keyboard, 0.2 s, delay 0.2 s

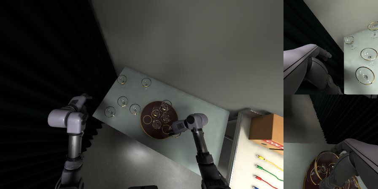R 244 857 50, 0 100 0, -94 0 -34, 82, tips 15 2 125, 25 99 126, 5 97 126, -12 42 56, -28 40 51. L -334 673 185, -1 100 0, 5 0 -100, 96, tips 15 12 123, 26 -105 124, 5 -106 125, -11 -40 66, -27 -37 60. Base. Head -3 69. Camera 1011, 0 93 36, 100 0 0

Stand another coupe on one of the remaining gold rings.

R> a3 f1 w1 x15
